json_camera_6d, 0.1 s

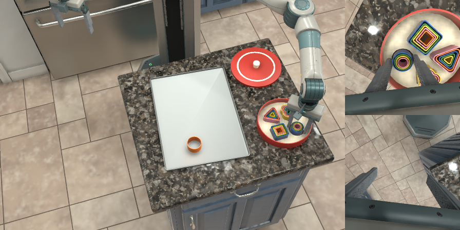R -406 -371 1738, 6 53 84, 94 25 -22, 128. L 500 48 1655, 5 53 85, -88 -38 29, 55. Base. Camera 1481, -6 -53 -84
{"right": {"position": [-0.406, -0.371, 1.738], "rotation": [0.331, -0.809, 0.486, 0.942, 0.252, -0.223], "gripper": 0.128}, "left": {"position": [0.500, 0.048, 1.655], "rotation": [-0.473, 0.759, -0.447, -0.879, -0.377, 0.291], "gripper": 0.055}, "base": [0.000, 0.000, 0.000]}

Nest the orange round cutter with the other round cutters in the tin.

{"right": {"position": [-0.406, -0.371, 1.738], "rotation": [0.331, -0.808, 0.487, 0.942, 0.251, -0.224], "gripper": 0.128}, "left": {"position": [0.500, 0.045, 1.649], "rotation": [-0.474, 0.759, -0.447, -0.879, -0.377, 0.292], "gripper": 0.055}, "base": [0.000, 0.000, 0.000]}
